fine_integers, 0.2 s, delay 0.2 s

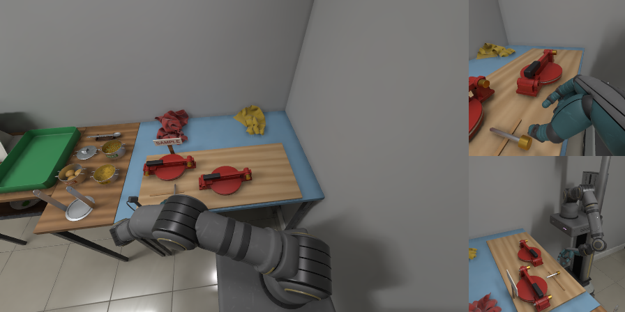R 368 346 80, 74 -1 -67, -1 -100 1, 20, tips 13 17 105, 13 62 106, 5 36 62. Base. Camera 14 151 776, 61 -8 -79, -13 -99 0
36840,34580,7995,28649,-47,12722,1965,1272,1699,10457,1308,6199,10570,545,3649,6229,0,0,0

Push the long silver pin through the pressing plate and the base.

36863,36343,6944,28483,68,13232,1975,1287,1685,10459,1310,6237,10570,533,3592,6168,5,3,0
